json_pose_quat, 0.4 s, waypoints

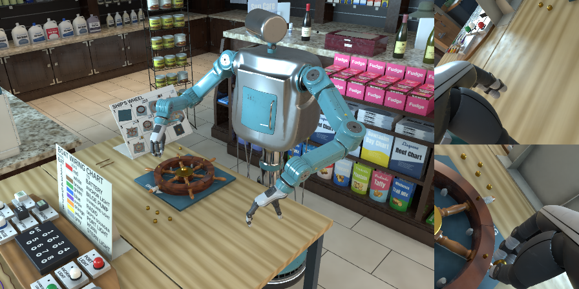R 490 -285 114, -1 0 -100, 94 33 -1, 6, tips 16 35 125, 21 55 126, 4 57 125. L 539 381 120, 0 0 -100, -86 52 0, 96, tips 15 11 123, 21 -104 125, 4 -104 125. Base. Camera 1408 1042 991, -62 -63 -47, -71 71 -3
{"right": {"position": [0.490, -0.285, 0.114], "rotation": [0.003, -0.578, -0.816, 0.002], "gripper": 0.006, "thumb": [0.016, 0.035, 0.125], "index": [0.021, 0.055, 0.126], "middle": [0.004, 0.057, 0.125]}, "left": {"position": [0.539, 0.381, 0.120], "rotation": [0.000, -0.491, 0.871, 0.000], "gripper": 0.096, "thumb": [0.015, 0.011, 0.123], "index": [0.021, -0.104, 0.125], "middle": [0.004, -0.104, 0.125]}, "base": [0.000, 0.000, 0.000]}

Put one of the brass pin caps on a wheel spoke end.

{"right": {"position": [0.512, -0.266, 0.097], "rotation": [0.001, -0.578, -0.816, -0.001], "gripper": 0.000, "thumb": [0.017, 0.049, 0.121], "index": [0.020, 0.047, 0.122], "middle": [0.004, 0.051, 0.123]}, "left": {"rotation": [0.000, -0.491, 0.871, -0.001], "middle": [0.004, -0.105, 0.125]}}
